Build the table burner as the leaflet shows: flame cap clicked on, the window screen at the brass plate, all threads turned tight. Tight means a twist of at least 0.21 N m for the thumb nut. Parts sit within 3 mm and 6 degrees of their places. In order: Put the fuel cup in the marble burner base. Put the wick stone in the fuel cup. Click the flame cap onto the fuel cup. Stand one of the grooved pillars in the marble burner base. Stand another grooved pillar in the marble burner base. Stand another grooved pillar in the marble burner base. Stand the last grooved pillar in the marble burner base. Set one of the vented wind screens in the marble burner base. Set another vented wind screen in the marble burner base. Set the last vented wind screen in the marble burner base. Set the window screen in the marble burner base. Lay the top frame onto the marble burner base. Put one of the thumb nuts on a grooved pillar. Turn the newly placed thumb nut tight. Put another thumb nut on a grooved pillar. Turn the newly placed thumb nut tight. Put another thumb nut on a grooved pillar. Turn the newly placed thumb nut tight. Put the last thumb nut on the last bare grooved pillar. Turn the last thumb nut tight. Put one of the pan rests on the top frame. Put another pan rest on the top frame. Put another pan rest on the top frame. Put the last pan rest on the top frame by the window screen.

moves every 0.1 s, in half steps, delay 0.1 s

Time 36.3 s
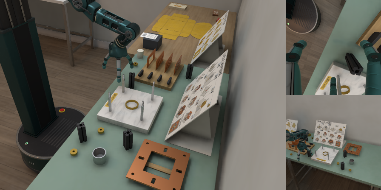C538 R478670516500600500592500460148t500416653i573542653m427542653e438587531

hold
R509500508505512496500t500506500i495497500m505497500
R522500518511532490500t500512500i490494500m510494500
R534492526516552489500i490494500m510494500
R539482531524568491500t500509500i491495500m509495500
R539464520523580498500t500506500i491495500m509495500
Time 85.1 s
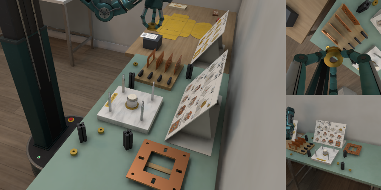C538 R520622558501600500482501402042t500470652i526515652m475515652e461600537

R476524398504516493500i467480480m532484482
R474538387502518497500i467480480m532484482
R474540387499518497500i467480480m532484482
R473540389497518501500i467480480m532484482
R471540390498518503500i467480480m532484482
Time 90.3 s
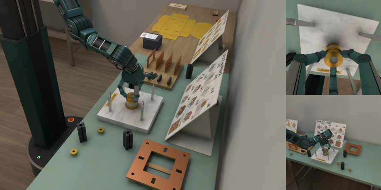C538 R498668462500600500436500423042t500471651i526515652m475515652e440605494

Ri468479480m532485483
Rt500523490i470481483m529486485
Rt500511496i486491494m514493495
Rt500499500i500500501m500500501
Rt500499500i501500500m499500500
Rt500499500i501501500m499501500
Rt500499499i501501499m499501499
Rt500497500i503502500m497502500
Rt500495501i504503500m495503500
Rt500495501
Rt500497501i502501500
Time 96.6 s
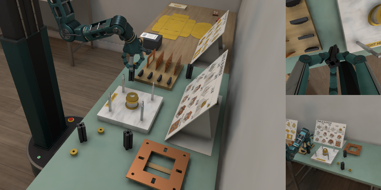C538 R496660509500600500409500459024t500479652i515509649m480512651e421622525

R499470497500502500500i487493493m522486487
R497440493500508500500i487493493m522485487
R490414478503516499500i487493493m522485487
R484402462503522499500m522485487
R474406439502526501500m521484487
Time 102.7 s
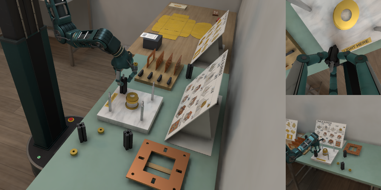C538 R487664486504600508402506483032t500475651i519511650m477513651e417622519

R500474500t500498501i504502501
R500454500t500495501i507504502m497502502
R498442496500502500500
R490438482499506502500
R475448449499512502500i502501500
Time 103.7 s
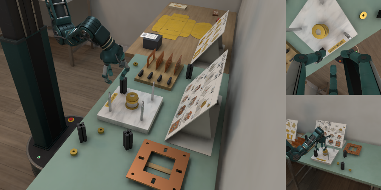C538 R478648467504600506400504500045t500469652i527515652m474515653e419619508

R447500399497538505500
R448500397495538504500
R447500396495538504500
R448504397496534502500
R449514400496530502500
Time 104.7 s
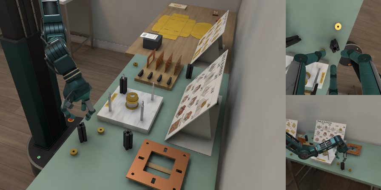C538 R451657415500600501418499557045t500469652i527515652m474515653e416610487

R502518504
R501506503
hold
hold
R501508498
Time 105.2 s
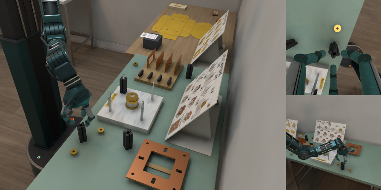C538 R451662415500600500419500558045t500469652i527515652m474515653e415610487

R502516501
R502522501
R500526500
R500526500
R500526500
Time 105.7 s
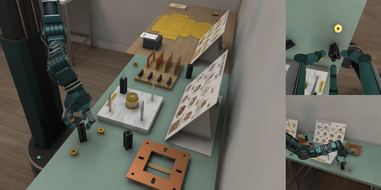C538 R451667415500600500419500558045t500469652i527515652m474515653e415610487

R500524500
R500518500
R500510500
hold
hold
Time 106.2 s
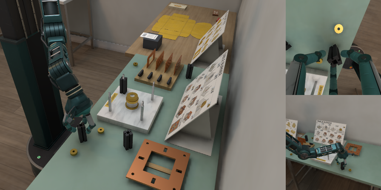C538 R451672415500600500419500558045t500469652i527515652m474515653e415610487

Rt500503500i498499500m503498500
Rt500505500i496498500m505497500
Rt500505500
Rt500505500i496498500m505497500
Rt500505500i496498500m505497500
Rt500505500i496498500m505497500
Rt500501500i496498500m501500499
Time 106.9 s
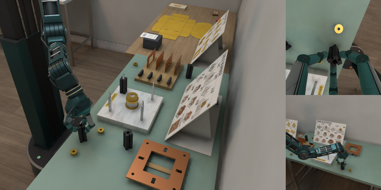C538 R451672415500600500419500558033t500475653i522513652m479512653e415610487

Rt500504498i496497498m506496497
Rt500511495i487492494m516491492
Rt500515493i483490491m520489490
Ri484491492
hold
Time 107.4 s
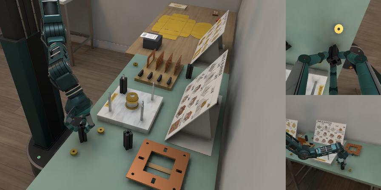C538 R451672415500600500419500558028t500477652i519511652m481511652e415610487

R500494500i489494495
R500474500
R500452500
R500446500
R499454502t500516493i487492493m520487489
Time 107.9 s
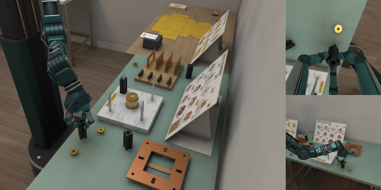C538 R451665415500600500419500558026t500477652i517510651m481511652e415610488

R500472500t500518492i485491492m522486487
R500490500t500520490i483490490m524484485
Rm524484485
Rm523484485
R501494503500498500500i485491491m523483485
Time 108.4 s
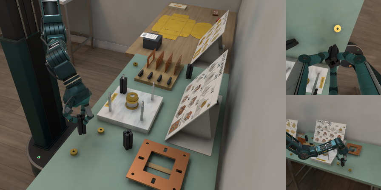C538 R451661415500600500419500558025t500477652i516509650m481511652e415610487

R507474511500492500500i485491491m523483485
R516452524501484498500m523483485
R532438548503470499500m523483485
R545432568503454499500m523482485
R554432580504444498500m523482485
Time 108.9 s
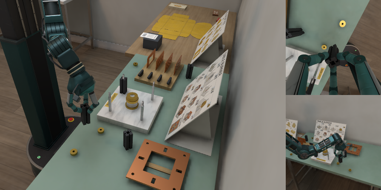C538 R455650422500600501410500543025t500477652i516509650m481511652e416611488

R554434583505438496500i486491492m523482485
R554436583504438498500i486491492m522482485
R554438583504442498500i486491492m522481485
R550458576505454496500i486491492m522481485
R543482564504466498500t499520490i486491492m522481484
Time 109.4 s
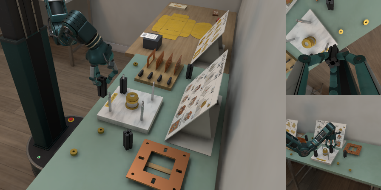C538 R468635442502600503400502496025t500477652i516509650m481511652e423610490

R525508539503482499500t499520490i486491492m522481484
R509522515503494499500t499520490i486491492m522480484
R502518501t499520491i487491493m521481485
R498506499t499520491m521481485
Rt499520491i487492493m521480485
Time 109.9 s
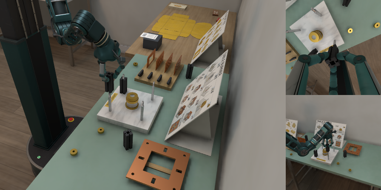C538 R474636451502600505402503480025t500477652i516509650m481511652e425611493

R500500500t499520490i487492493m522480485
Rt499520490i487492493m521480485
R500502500t499520490i488492493m521480485
R498506499503502499500t499520490i488492493m521480484
R498510499t499520490i488492493m521480484
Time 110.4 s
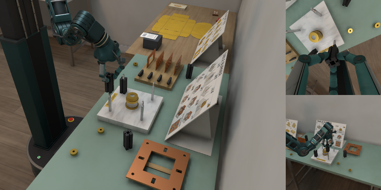C538 R474636451502600505402503480025t500477652i516509650m481511652e425611493

R498510499t499520491i488492494m521480485
R499512502t499520491i489492494m521480485
R499512502t499520491i489492494m521479485
R500510500t499520490i489492494m521479485
R500508500t499520490i489492494m521479485
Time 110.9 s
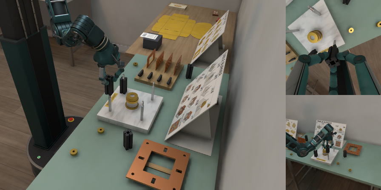C538 R474639451502600507402503481025t500477652i516509651m481511652e424612494

R500510500t499520490i489492494m521479485
R500510500t499520490i489493494m521479484
R500510500t499520490i490493494m520479484
R500510500t499520490i490493494m520479484
R500512500t499520490i490493495m520479485
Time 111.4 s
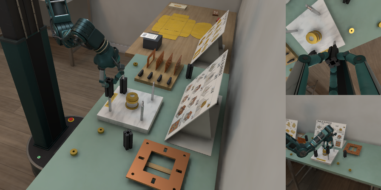C538 R474642451502600507402504481025t500477652i516509651m481511652e424612495

R500512500t499520490i490493495m520478485
R499510502t499520490i491493495m520478485
R499508502t499520490i491493495m520478485
Rt499520490i491493495m520478484
Rt499520490i491493495m520478484
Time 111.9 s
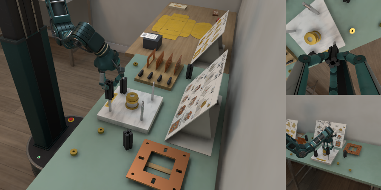C538 R474645451502600506402504481025t500477652i516509651m481511652e423613496

Rt499520490i491493496m520478485
Rt499520490i491493496m520478485
R500502500t499520490i492493496m520478485
R500510500t499520490i492493496m520478485
R500518500t499520490i492493496m520478485
R500524500t499520490i492493496m520478485
R500528500t499520490i492493496m520478485
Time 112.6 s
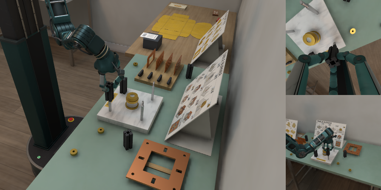C538 R474648451502600507402504481025t500477652i516509651m481511652e423613496

R500534500t499520490i492493496m520478485
R499538502t499520490i492493496m520478485
R499538502t499520490i492493496m520478485
R500536500t499520490i492493496m520478485
R500534500t499520490i492493496m520478485
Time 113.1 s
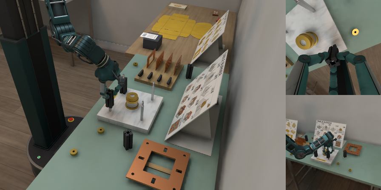C538 R474658451502600507402503481025t500477652i516509651m481511652e421615498

R499530502t499520490i492493496m520478485
R499524502t499520490i492493496m520478485
R500516500t499520490i492493496m520478485
R500508500t499520490i492493496m520478485
Rt499520490i492493496m520478485
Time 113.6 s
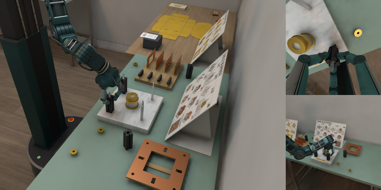C538 R474664451502600507402503481025t500477652i516509651m481511652e421615499

Rt499520490i493493496m520478485
Rt499520490i493493496m520478485
R500502500t499514494i495495497m515488491
Rt500503499i499499500m503496499
Rt500499500i501500500m499500500
Rt500499500i501501500
Rt500498500i502501500m499501500
Rt500498500i503501500m499501500
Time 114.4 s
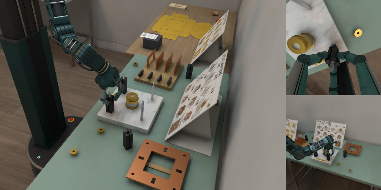C538 R474664451502600506402504481029t500475652i517510651m479512652e421615499

Rt500497499i503502500m498501499
Rm498501499
Rt500500499
Rt500500501i503502501m498501501
R500492500t500500501i503502501
R500474500i503502501
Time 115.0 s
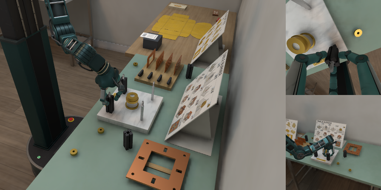C538 R474665451502600507402504481035t500473652i521512651m477513652e421615499

R502454501t500496500i505503501m497502500
R502440504
R508436514500498500500t500497500
R526440542497494501500
R545452572497492501500
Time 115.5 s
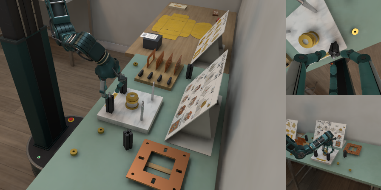C538 R474652452503600506402504481045t500469652i526515652m474515652e422615498

R555470590497490501500
R559488598497488501500
R563496600497488501500
R561500599497488501500
R559500598499488502500
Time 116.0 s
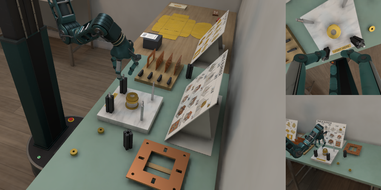C538 R489645475502600503404502471045t500469652i527515653m473515653e427617508

R559502595499488502500
R555506586497490501500
R545514572498494499500
R528522546498496499500
R512526522
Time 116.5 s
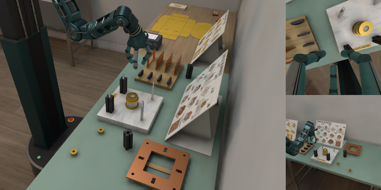C538 R502646497500600500407500463045t500469652i527515653m473515653e432617518

R503516507
hold
hold
B502500500
B510500500
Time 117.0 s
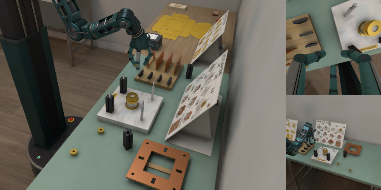C538 R505650502500600500408500462045t500469652i527515653m473515653e432618519

B524500500
B539500500
B551500500
B558500500
B559500500
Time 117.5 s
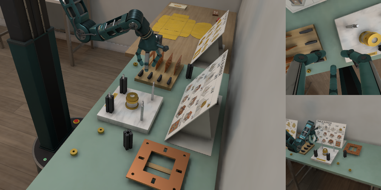C538 R518650497501600500408501462045t500469652i527515653m473515653e446618514

B555500501
B547500501
B536500500
B522500500
hold
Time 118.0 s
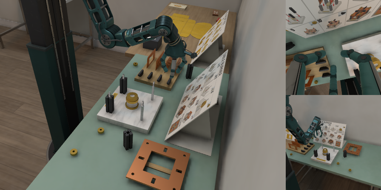C538 R545651488500600500408500462045t500469652i527515653m473515653e472618505

hold
hold
hold
hold
hold
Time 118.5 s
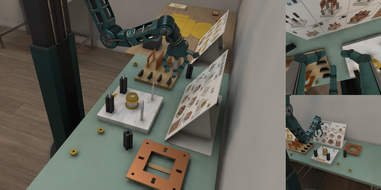C538 R546650487501600500408500462045t500469652i527515653m473515653e474618504

R512488515
R520474536500498500500
R536482563
R552500584500496500500
R560514594500494500500
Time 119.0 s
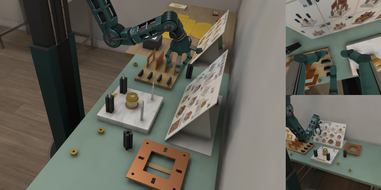C538 R551647494500600500408500461045t500469652i527515653m473515653e477616506

R564516594
R560518594500496500500
R559516595501494498500
R559516595501494498500
R557518590501496498500
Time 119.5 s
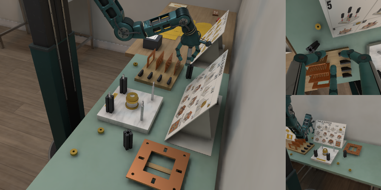C538 R567651520499600500410499456045t500469652i527515653m473515653e488612516

R550530576501496498500
R536542555
R520542529
R506534509
R498520499
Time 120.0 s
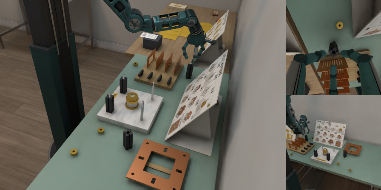C538 R578660538499600500411499454045t500469652i527515653m473515653e497605523

hold
hold
hold
R500506500
R500514500
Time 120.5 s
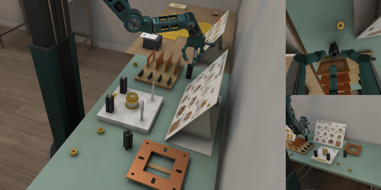C538 R578662538500600500411500454045t500469652i527515653m473515653e496605523

R497522501
R497524501
R497526501
R500524500
R500522500
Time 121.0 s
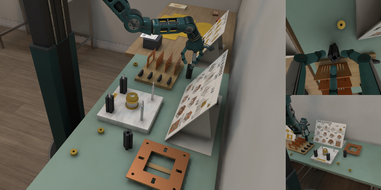C538 R577667538500600500411500454045t500469652i527515653m473515653e496605523

R500518500
hold
R500502500
hold
Rt500505500i495497500m504497500
hold
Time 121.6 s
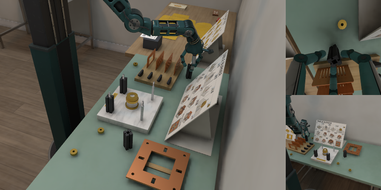C538 R577672538500600500411500454045t500469652i527515653m473515653e496605523

Rt500505500
Rt500505500i495497500m505497500
Rt500505500i495497500
Rt500505500m504497500
Rt500501500i498499499m502499499
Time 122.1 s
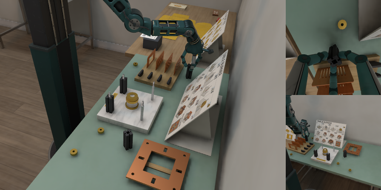C538 R577672538500600500411500454032t500476653i521512653m478512653e496605523

Rt500508497i489494495m511494495
Rt500515493i480489489m520489489
Rt500520490i475486485m525486485
Ri480489488
Ri486492492m524486486
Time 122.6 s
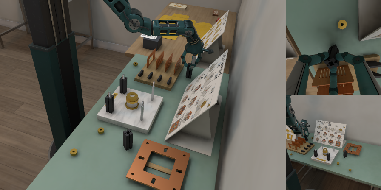C538 R577672538500600500411500454022t500478652i511507649m481511652e496605523

R500486500i490494494m524485486
R500462500t500519490m523485486
R500446500m523485486
R500446500i490494494m523484485
R500462500m523484486
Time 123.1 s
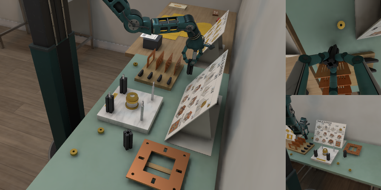C538 R577664538500600500411500454021t500478652i511507649m481511652e495606523

R500482500i490494495m522483486
Rm522483486
Rt499519491m522482486
Rt499519491m522482486
R495488492m521482485
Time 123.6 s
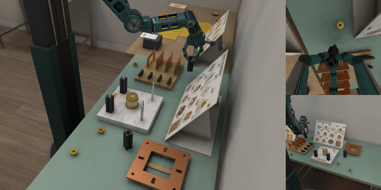C538 R577660538500600500411500454022t500478652i512507649m481511652e496606523

R487468480t499519491i490494495m521481486
R471458456503504499500t499519490m521481485
R452462430504506500500t499519490i491495495m521481485
R439470413504506500500t499519490m521481485
R434472405503506499500t499519490i492495495m520481485
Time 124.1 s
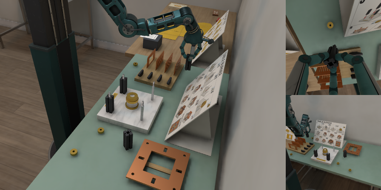C538 R570652527501600502410502456022t500478652i512507650m481511652e490610519

R434474402503506499500t499519490m520480485
R434476405504508500500t499519491i492495496m520480486
R436476406504510500500t499519490i493496496m520480485
R434474405503510502500t499519490m520480485
R434474405503508502500t499519490m520480485
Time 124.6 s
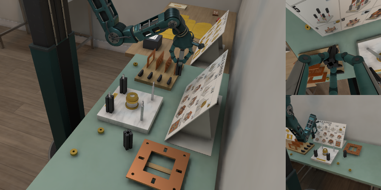C538 R553645501503600506407505463022t500478652i512507650m481511651e478616509

R434476405503510502500t499519491i494496497m520480486
R435476403504510500500t499519490m520479485
R435474403504510500500t499519490i495497497m520479485
R434474405503510502500t499519490m519479485
R434474405503508502500t499519490m519479485
